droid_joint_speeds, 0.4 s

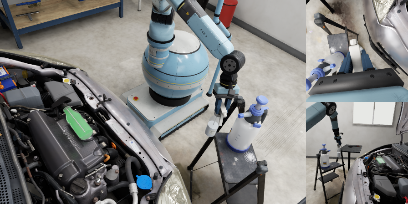R joints -37 47 52 90 -54 52 -127, 447 714 934, 16 22 -96, 81 -59 0, 28. Camera 1193 1031 1721, -49 -49 -72, -76 64 9

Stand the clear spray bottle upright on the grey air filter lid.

[0.40, -0.32, 0.05, 0.34, 0.15, -0.08, 0.15, 1.00]
